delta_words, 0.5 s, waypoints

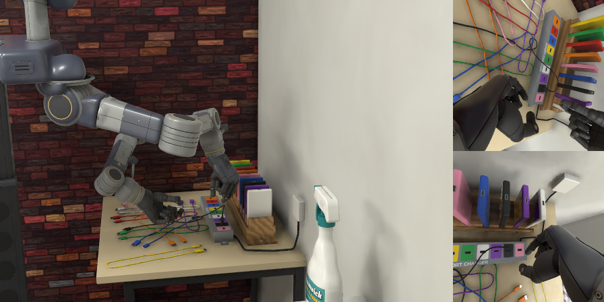R -28 604 1720, -33 92 19, 85 38 -35, 10, tips 15 29 125, 15 65 125, 7 43 74, -10 40 66, -21 39 60. L -132 631 1693, 98 10 -15, -2 -79 -61, 13, tips 17 -27 107, 17 -67 108, 6 -44 74, -10 -40 66, -21 -39 60. Base. Camera 739, 0 26 97, 100 1 0

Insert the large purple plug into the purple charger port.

R left 6 up 4 near 8 tipaway 4 cw 10 tipleft 9 close 1t500500500i500500500m500500500r500500500l500500500 L left 1 up 7 away 13 tipnear 20 ccw 30 tipright 2 close 1t500500499i500500500m500500499r500500500l500500499 B500500500
